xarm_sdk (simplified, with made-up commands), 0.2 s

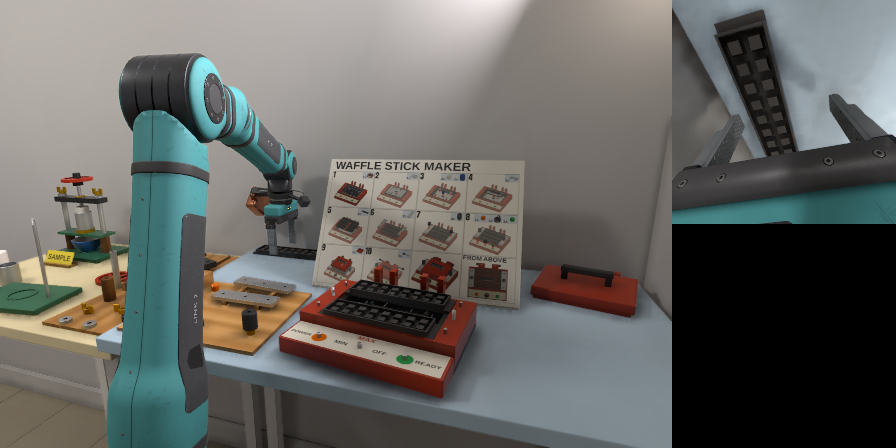R 759 9 30, 0 0 -100, -97 24 0, 103. Camera -349 -310 368, 96 14 -24, 14 -99 -2
arm.set_servo_cartesian([759.4, 8.6, 29.6, -180.0, -0.2, -103.7])
arm.set_gripper_position(797)

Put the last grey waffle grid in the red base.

arm.set_servo_cartesian([759.6, 9.4, 24.9, -180.0, -0.1, -103.7])
